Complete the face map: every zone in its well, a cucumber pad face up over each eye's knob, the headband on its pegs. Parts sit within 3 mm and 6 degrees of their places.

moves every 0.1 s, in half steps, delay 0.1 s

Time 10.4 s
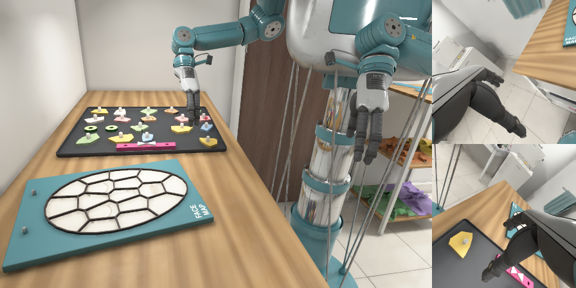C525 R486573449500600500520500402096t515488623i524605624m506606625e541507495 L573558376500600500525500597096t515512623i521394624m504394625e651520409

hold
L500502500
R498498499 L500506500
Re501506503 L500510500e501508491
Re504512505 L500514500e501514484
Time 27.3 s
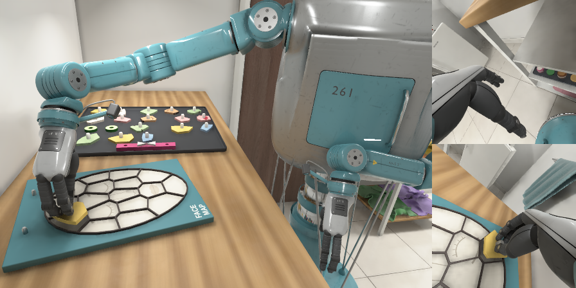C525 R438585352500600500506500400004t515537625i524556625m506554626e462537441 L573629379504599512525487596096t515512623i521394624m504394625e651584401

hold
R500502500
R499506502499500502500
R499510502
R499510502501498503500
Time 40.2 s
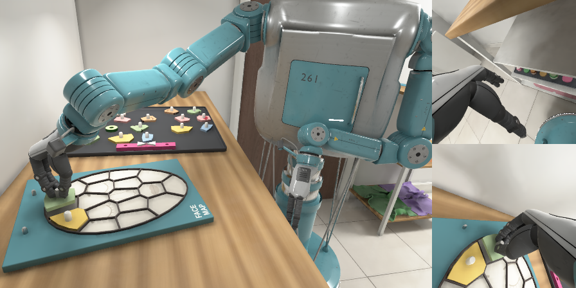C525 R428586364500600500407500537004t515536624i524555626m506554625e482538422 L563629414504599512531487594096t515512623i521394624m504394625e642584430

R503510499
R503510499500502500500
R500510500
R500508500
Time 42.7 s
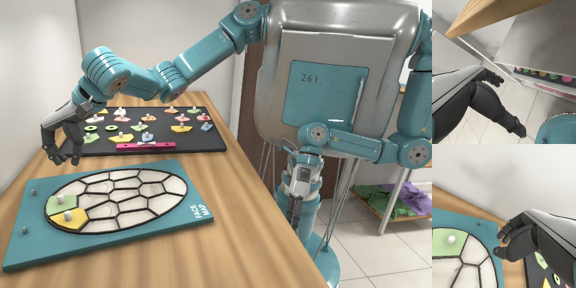C525 R423580388500600500401500516018t515530625i524563626m506563626e468550449 L563629414504599512531487594096t515512623i521394624m504394625e642584430

R473498609500468500500
R474500607500470500500
R475500605501470498500
R476502604501470498500
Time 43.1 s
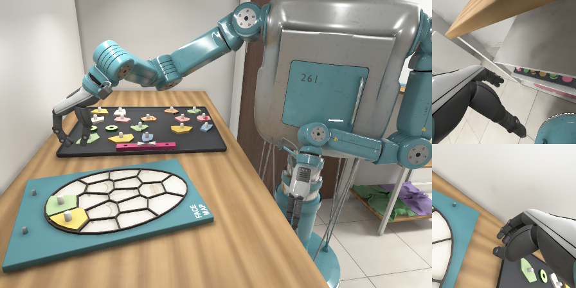C525 R417580411500600500400500493018t515530625i524563626m506563626e462550478 L563629414504599512531487594096t515512623i521394624m504394625e642584430

R475500605500470500500
R476500608500470500500
R473502611501470498500
R471502612503470499500
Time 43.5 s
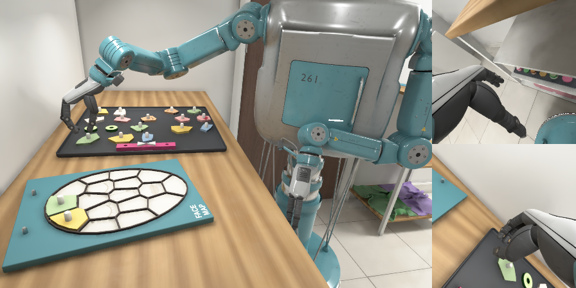C525 R413580433500600499404500471018t515530625i524563626m506563626e465546503 L563629414504599512531487594096t515512623i521394624m504394625e642584430

R471500612502470501500
R471500612502470501500
R473500611502470501500
R475500610502470501500
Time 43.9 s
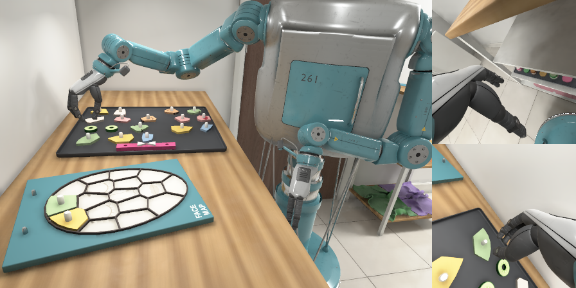C525 R407580456500600500413500451018t515530625i524563626m506563626e476548518 L563629414504599512531487594096t515512623i521394624m504394625e642584430

R475500610500470500500
R473502609500468500500
R473502609502468501500
R473500609502468501500
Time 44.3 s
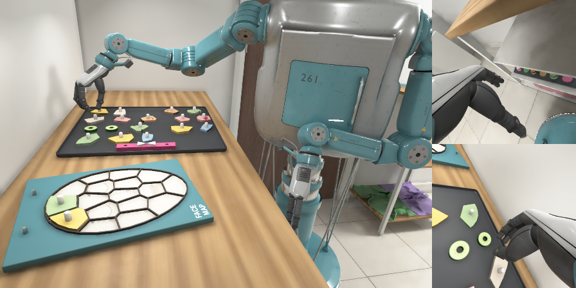C525 R402580479500600499426500433018t515530625i524563626m506563626e481547525 L563629414504599512531487594096t515512623i521394624m504394625e642584430

R474500607502468501500
R475504605502468501500
R477506599503472499500
R480510582503476499500
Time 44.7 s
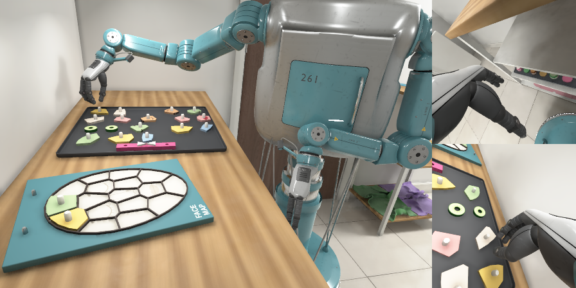C525 R396580501500600499443499418018t515530625i524563626m506563626e478541526 L563629414504599512531487594096t515512623i521394624m504394625e642584430

R488516556502482501500
R493518533502490501500
hold
R498504503
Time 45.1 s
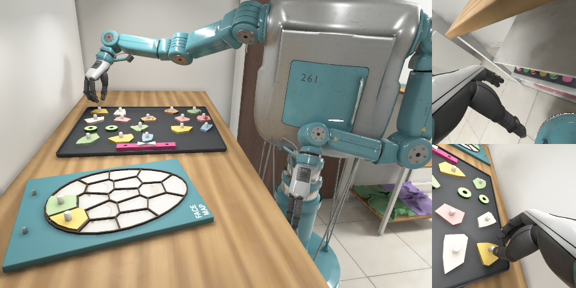C525 R394583512500600499452499412018t515530625i524563626m506563626e472536522 L563629414504599512531487594096t515512623i521394624m504394625e642584430

hold
hold
R500516500
R500530500
R498538499
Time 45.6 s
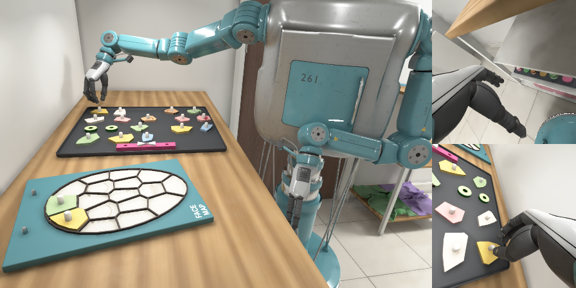C525 R394584512500600500452500412018t515530625i524563626m506563626e471536522 L563629414504599512531487594096t515512623i521394624m504394625e642584430

R498536499t500504500i500496500m500497500
R500528500t500506500i500494500m500495500
R500518500t500506500i500494500m500495500
R500510500t500506500i500493500m500494500
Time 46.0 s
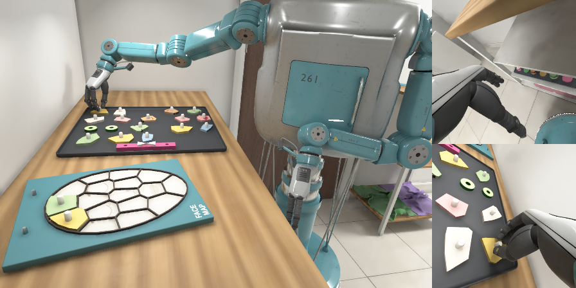C525 R394591512500600500452500412013t515533625i524560626m506561626e470537519 L563629414504599512531487594096t515512623i521394624m504394625e642584430

Rt500505500i500494500m500494500
Rt500500499m500494499
Rt500504499i500497499m500499499
Rt500509497i499496498m500498498
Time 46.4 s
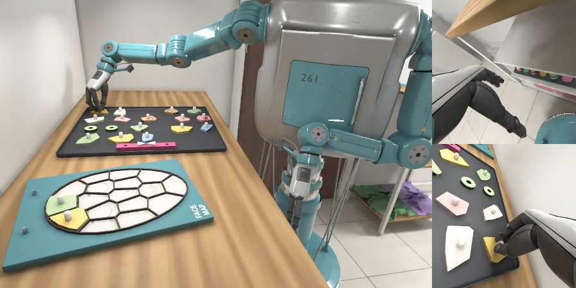C525 R394592512500600500452500412005t515536625i524555627m506556626e470538519 L563629414504599512531487594096t515512623i521394624m504394625e642584430

Rt501511497
Ri499496498m500497498
R500492500t501508498
R500476500
R503458485500506500500
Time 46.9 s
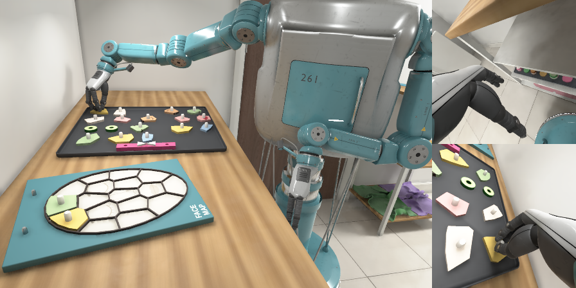C525 R394591512500600500452500412003t515537625i524554626m506556625e470538519 L563629414504599512531487594096t515512623i521394624m504394625e642584430

R509444460500516500500
R517450433500528500500
R522466410500538500500
R528484394500542500500e539526520
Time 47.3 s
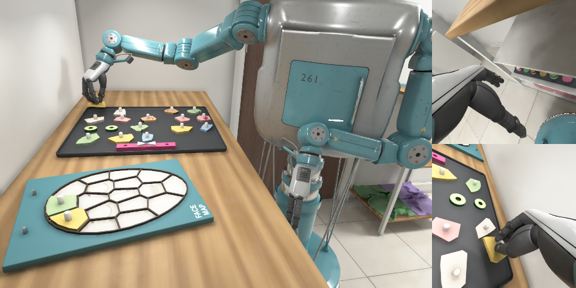C525 R396582502500600501440501420003t515537625i524554626m506556625e477540525 L563629414504599512531487594096t515512623i521394624m504394625e642584430

R528494387497544501500
R528498387497546501500
R528498387497546501500
R528498387498546499500
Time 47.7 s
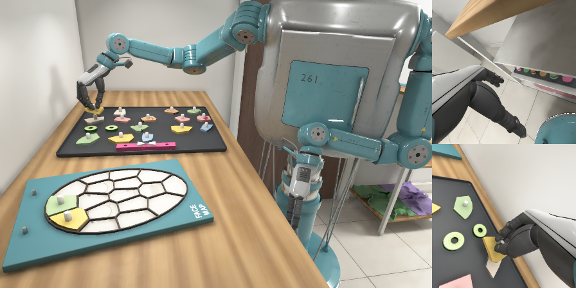C525 R401581479500600501418501443003t515537625i524554626m506556625e483545527 L563629414504599512531487594096t515512623i521394624m504394625e642584430

R528500390498546499500
R527500389497546501500
R527500389497546501500
R527498389498546499500
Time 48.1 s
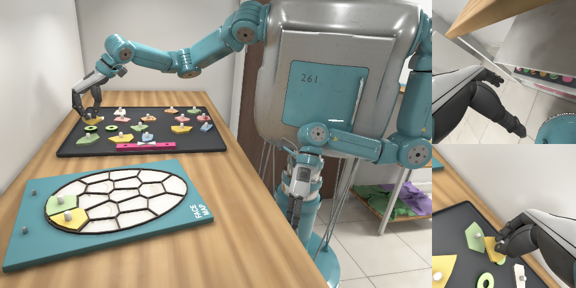C525 R407581456500600501404500473003t515537625i524554626m506556625e477548520 L563629414504599512531487594096t515512623i521394624m504394625e642584430

R527498391498544499500
R527498396498544499500
R525500402498542499500
R522502407498538499500e457476401
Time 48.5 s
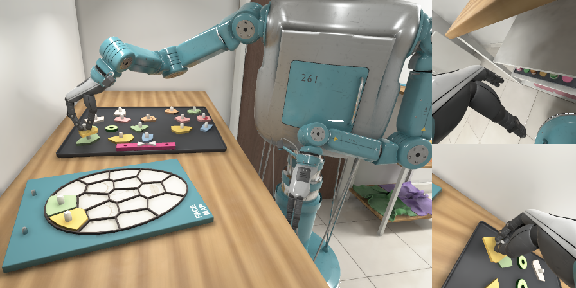C525 R412581436500600500400500500003t515537625i524554626m506556625e465545503 L563629414504599512531487594096t515512623i521394624m504394625e642584430

R520502413500536500500e473492394
R521500416500536500500e494516387
R524500408498536499500e511532372
R527500396497540501500e527528355
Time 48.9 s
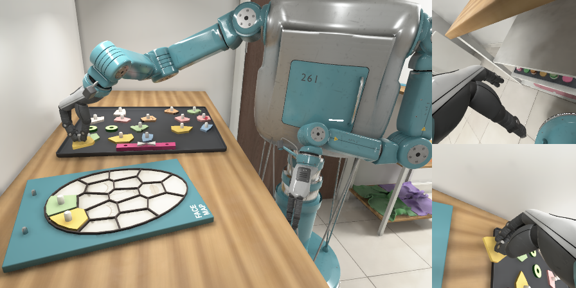C525 R417581416500600501405500531003t515537625i524554626m506556625e459544481 L563629414504599512531487594096t515512623i521394624m504394625e642584430

R529500388498542499500e532506347
R530498386500544500500e529468352
R526502393499542502500e534452362
R520506406499538502500t502508498e549452372
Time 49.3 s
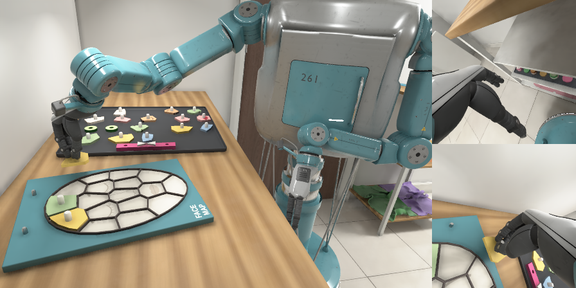C525 R423581393501600500419500559003t515537625i524554626m506556625e464545450 L563629414504599512531487594096t515512623i521394624m504394625e642584430

R518516424499530502500
R513526451499520502500
R506528475500512500500
R501516491
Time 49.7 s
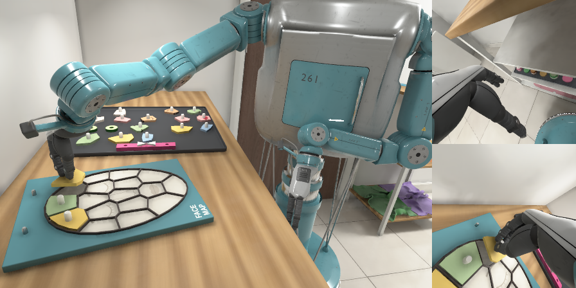C525 R426585379500600500432500573003t516537625i524554626m506556625e475536427 L563629414504599512531487594096t515512623i521394624m504394625e642584430

hold
hold
R499502502
hold
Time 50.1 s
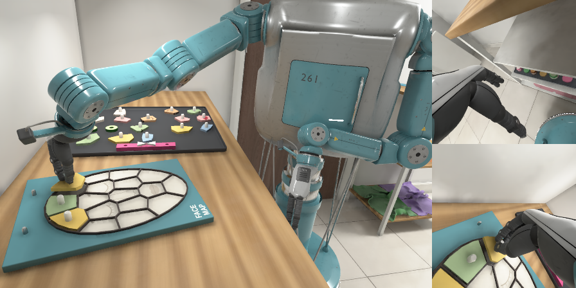C525 R426586378500600500433500574003t516537625i524554626m506556625e477534424 L563629414504599512531487594096t515512623i521394624m504394625e642584430

hold
hold
R502506501500498500500
R503510499500496500500
R501512498
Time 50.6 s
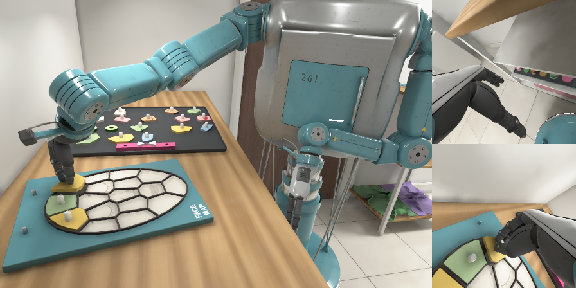C525 R426587378500600500432500574003t516537625i524554626m506556625e477535425 L563629414504599512531487594096t515512623i521394624m504394625e642584430

R501512498
R500510500
R499510502
hold
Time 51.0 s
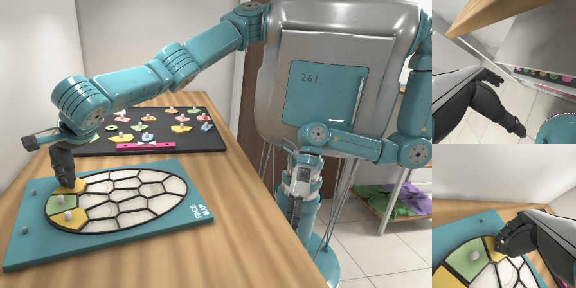C525 R426589378500600500432500573003t516537625i524554626m506556625e477536424 L563629414504599512531487594096t515512623i521394624m504394625e642584430

hold
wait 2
R500500500t500505498i499497499m500498499
Rt500501500i500499500m500499500
R500498500t500499500i500501500m500501500
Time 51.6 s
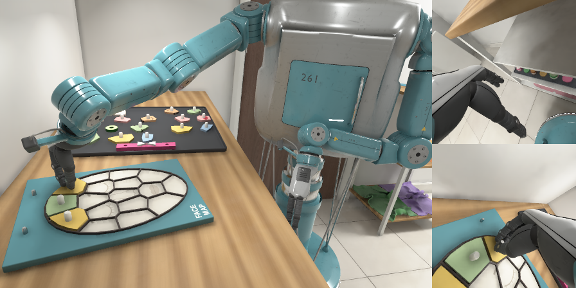C525 R426590378500600500432500573003t516537625i525554626m506556625e477536424 L563629414504599512531487594096t515512623i521394624m504394625e642584430

Rt500498500i500502500m500502500
Rt500498500i500502500m500502500
R500494500t500497500i500503500m500503500
R500476500t500494500i500507500m500506500
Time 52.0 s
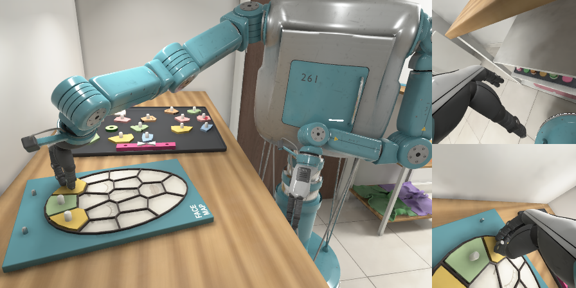C525 R426589378500600500432500573008t516535625i525557626m506559626e477536424 L563629414504599512531487594096t515512623i521394624m504394625e642584430

R501458503500496500500t500496500i499506500m500505500
R504458517500484500500m500502500
R508470536500470500500
R511484553500458500500e440536609
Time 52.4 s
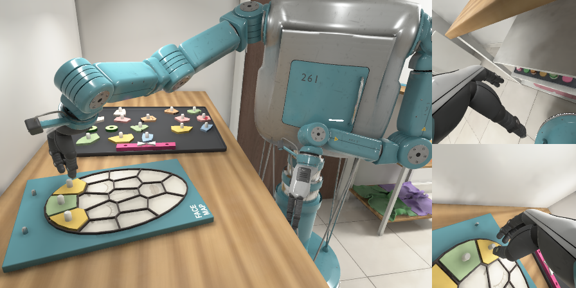C525 R427582380500600500426500568018t515531625i524563626m506563625e474537429 L563629414504599512531487594096t515512623i521394624m504394625e642584430

R515492562500448500500e438524622
R519498567501442498500e447512627
R520498568501440498500e457498627
R520498568500440500500e461480627
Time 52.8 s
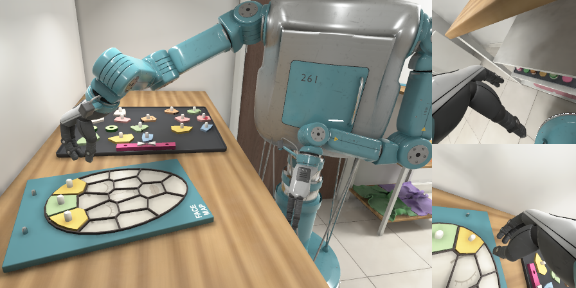C525 R430580393500600500407500536018t515530625i524563626m506563625e462543453 L563629414504599512531487594096t515512623i521394624m504394625e642584430

R523500567500440500500e465460625
R524500566501440498500
R525498564501440498500
R525498561501440498500
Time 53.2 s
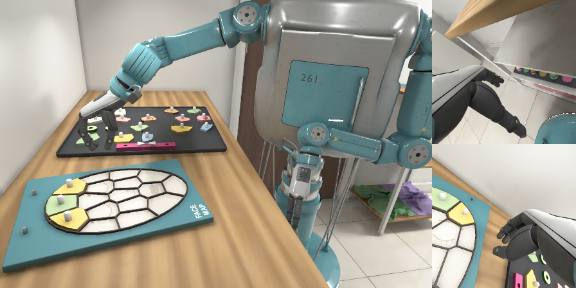C525 R435580407499600500400499493018t515530625i524563626m506563625e455535480 L563629414504599512531487594096t515512623i521394624m504394625e642584430

R528500561500440500500
R531500558499440497500e508294539
R533500559500440496500
R529498562499442497500
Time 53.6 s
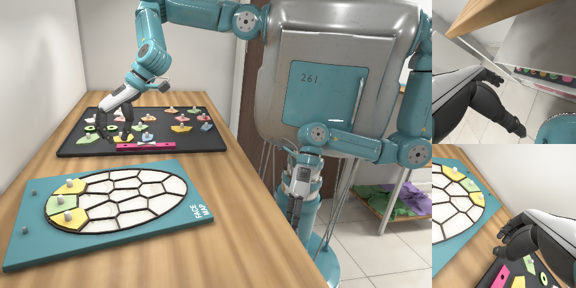C525 R441580420499600500413499451018t516530625i524563626m506563625e453500495 L563629414504599512531487594096t515512623i521394624m504394625e642584430

R529498562499442497500
R532500561501442498500
R533500559501442498500
R536500559501440498500
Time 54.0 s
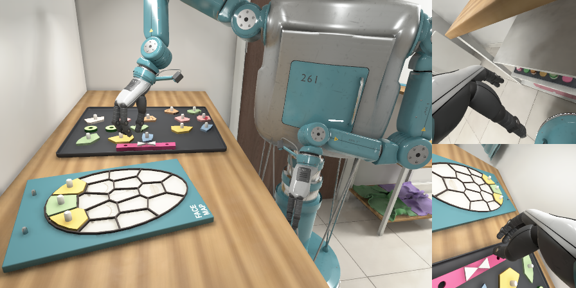C525 R448580433499600500441500420018t516530625i524563626m506563625e460479500 L563629414504599512531487594096t515512623i521394624m504394625e642584430

R537500557500440500500
R538502555500440500500
R540502557501440498500
R541502555501442498500
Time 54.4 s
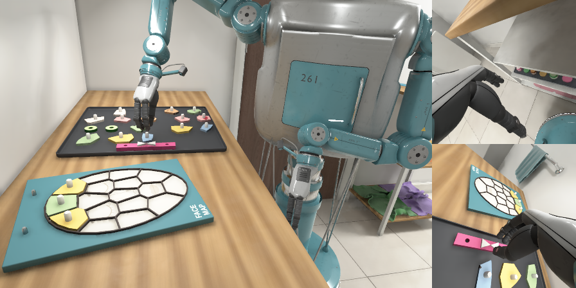C525 R456580444499600500480499402018t515530625i524563626m506563625e467476511 L563629414504599512531487594096t515512623i521394624m504394625e642584430

R542500553501442498500
R543500551501440498500
R543500551501440498500
R544500550501440498500
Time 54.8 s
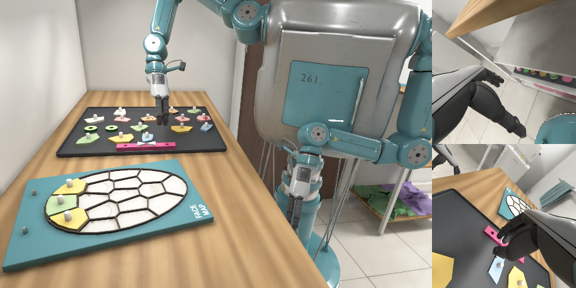C525 R465580456500600500523500403018t516530625i524563626m506563625e472476518 L563629414504599512531487594096t515512623i521394624m504394625e642584430

R546500551500440500500e510498514
R547500549500442500500e508498510
R550502549503442499500e505496503
R551502547503440499500e503492495
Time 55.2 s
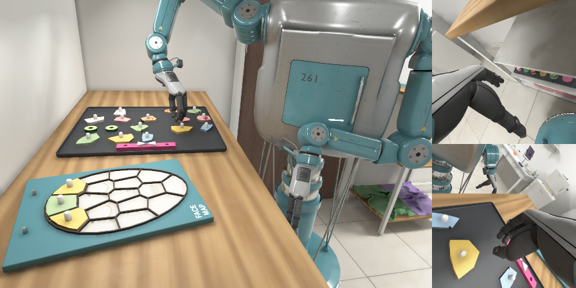C525 R473580465499600499557500418018t515530625i524563626m506563625e475475522 L563629414504599512531487594096t515512623i521394624m504394625e642584430

R552500545501440498500e501490491
R552500545501440498500e498488489
R555502545500442500500
R556504543500442500500
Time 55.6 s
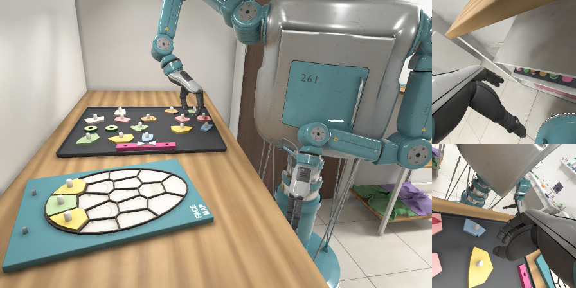C525 R485580476500600500589500455018t515530625i524563626m506563625e475474520 L563629414504599512531487594096t515512623i521394624m504394625e642584430

R553506539502444501500
R543512533503454499500
R531516522501468498500
R517512511500484500500
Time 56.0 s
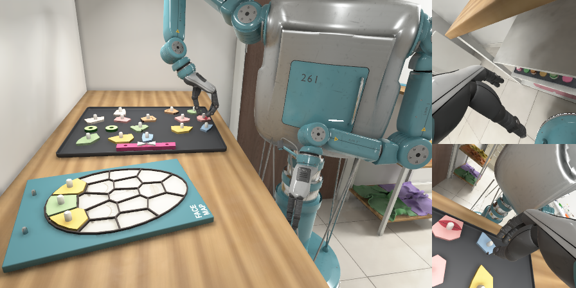C525 R495582483500600500599500489018t515530625i524563626m506563625e473472516 L563629414504599512531487594096t515512623i521394624m504394625e642584430

R507506504500494500500
hold
hold
R498500499
hold
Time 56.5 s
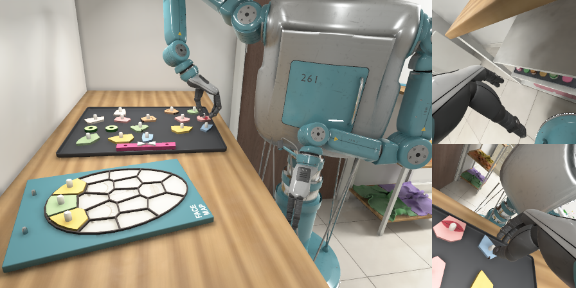C525 R497583484500600500600500494018t515530625i524563626m506563625e471473514 L563629414504599512531487594096t515512623i521394624m504394625e642584430

hold
R498500499
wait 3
R503516499
R503530499
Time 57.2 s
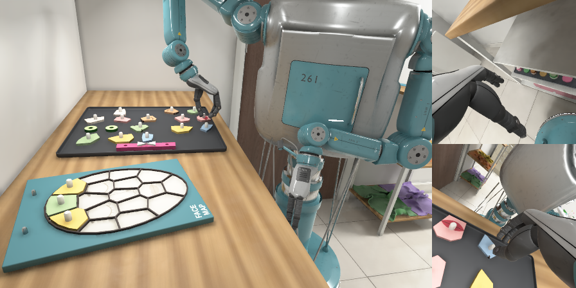C525 R497583484500600500600500494018t515530625i524563626m506563625e471473514 L563629414504599512531487594096t515512623i521394624m504394625e642584430

R502536501
R502534501t500505500i500496500m500497500
R502528501t500508500i500493500m500495500
R500518500m500495500e489520498
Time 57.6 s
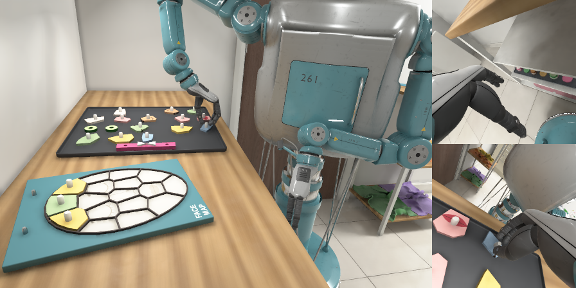C525 R497591484500600500600500494014t516533625i524561626m506561626e466478512 L563629414504599512531487594096t515512623i521394624m504394625e642584430

R500508500t500507499i500493499m500494499e496510502
Rt500502499i500494499m500494499e499504502
R500502500t500504498i500497499m500499499
Rt500509497i499497498m500498498
Rt501510497i499498499
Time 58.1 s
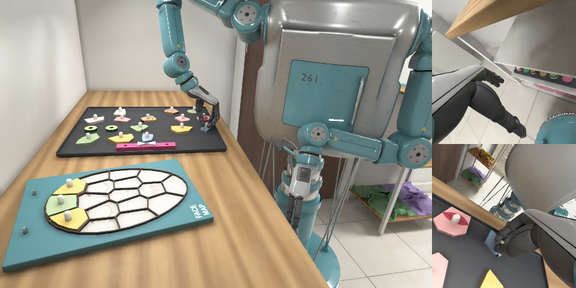C525 R497593484500600500600500494005t515536625i524555626m506557625e465481511 L563629414504599512531487594096t515512623i521394624m504394625e642584430

hold
Rt501508498i499497499
R501492498
R501476498
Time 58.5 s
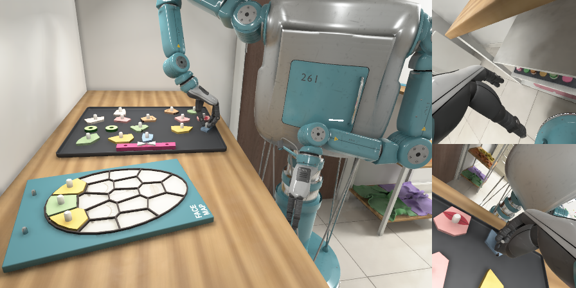C525 R497593484500600500600500494004t515538624i524556626m507558625e465481511 L563629414504599512531487594096t515512623i521394624m504394625e642584430

R491458487500504500500
R476446470500508500500
R460452448500514500500
R448468429500518500500
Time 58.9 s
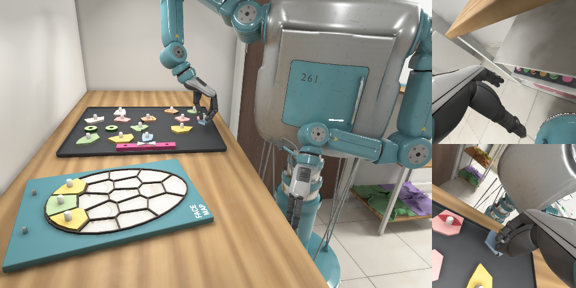C525 R494583480500600500600500490004t515539624i524556626m507558625e469475514 L563629414504599512531487594096t515512623i521394624m504394625e642584430

R441486414500522500500e478530493
R440496409500524500500
R442500405498524499500
R445500405498524499500
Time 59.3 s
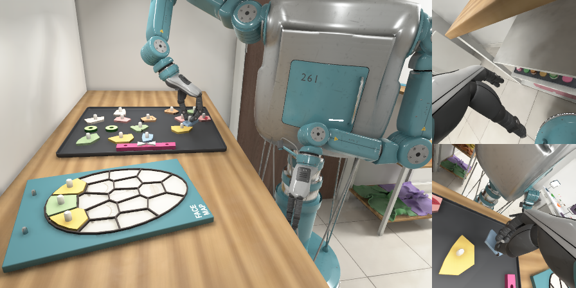C525 R482580462500600501597500475004t515539624i524556626m507558625e466479512 L563629414504599512531487594096t515512623i521394624m504394625e642584430

R447500404499524502500
R449500403499524502500
R451500402499524502500
R455500400499526502500
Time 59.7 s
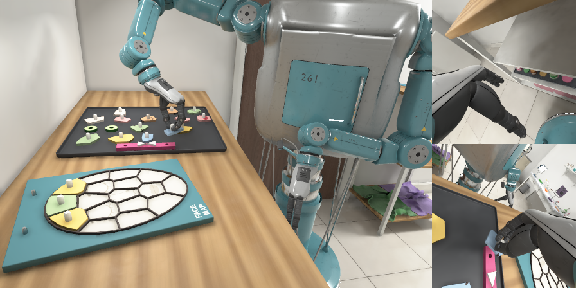C525 R471580442500600500591500459004t515539624i524556626m507558625e459489505 L563629414504599512531487594096t515512623i521394624m504394625e642584430

R460500400499526502500
R462500400500524500500
R465500396499524502500
R467500396499526502500
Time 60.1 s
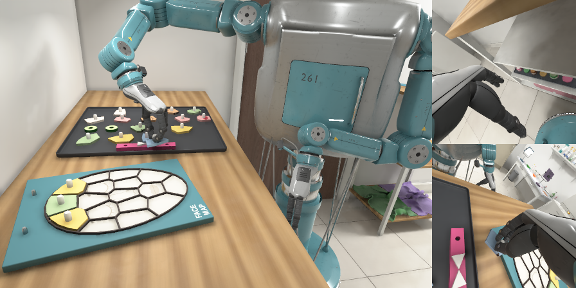C525 R462580421500600501582500443004t515539624i524556626m507558625e453504497 L563629414504599512531487594096t515512623i521394624m504394625e642584430

R470500395499526502500e493586436
R474500393499524502500e500578426
R478500391499524502500
R479500392499524502500
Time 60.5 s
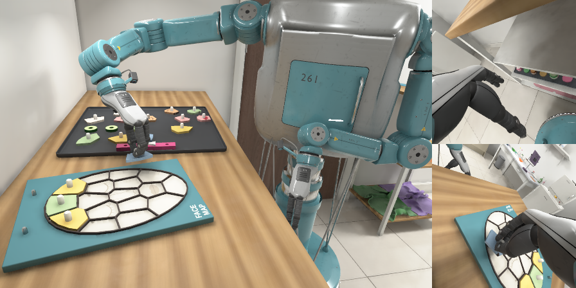C525 R457580402500600501572500431004t515539624i524556626m507558625e452522484 L563629414504599512531487594096t515512623i521394624m504394625e642584430

R481500393499524502500
R484500392499524502500
R489500391499524502500
R492500390499524502500
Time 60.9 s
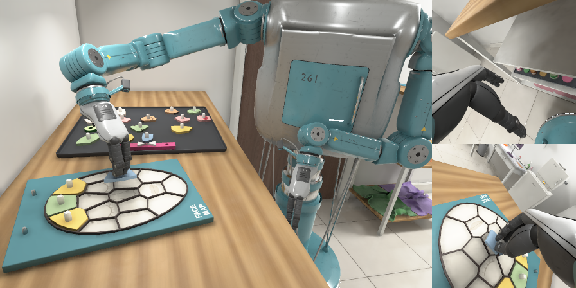C525 R452581376501600501557500418004t515539624i524556626m507558625e455532465 L563629414504599512531487594096t515512623i521394624m504394625e642584430

R493506396499522502500
R495514404498520503500
R498522425498516503500
R498528451498510503500
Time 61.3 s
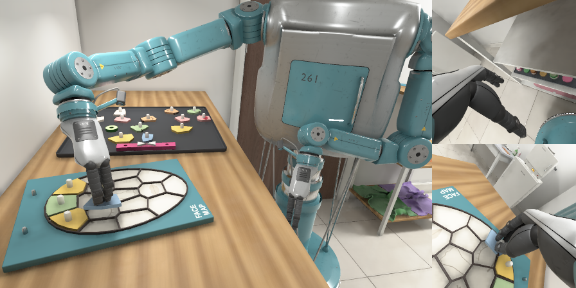C525 R451582355501600501544500410004t515539624i524556626m507558625e462533444 L563629414504599512531487594096t515512623i521394624m504394625e642584430

R498526477
R497514493499502502500
hold
hold
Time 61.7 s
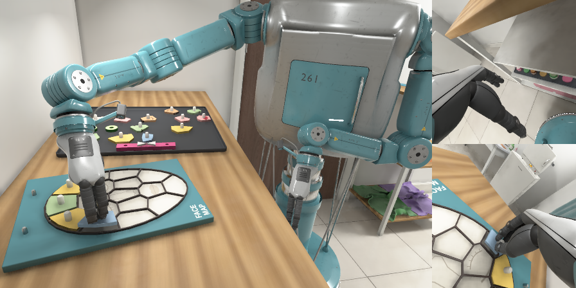C525 R451586351500600500540500409004t515539624i524556626m507558625e466534437 L563629414504599512531487594096t515512623i521394624m504394625e642584430

Rt502507498i499495499m500496499
R500502500
R501504498
R503508499t501506498i499496498
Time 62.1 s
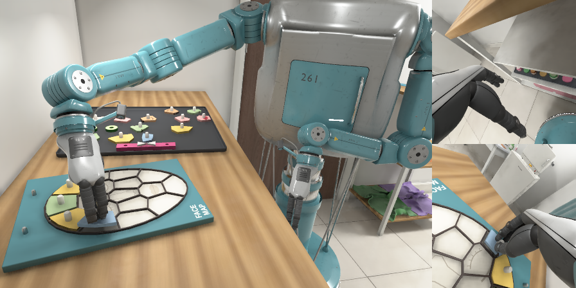C525 R451587351500600500540500409003t516538625i524556626m507558625e466534437 L563629414504599512531487594096t515512623i521394624m504394625e642584430

R503510499t501505499m499497499
R501512498i499497499
R500512500
R500510500t501506498m500498499
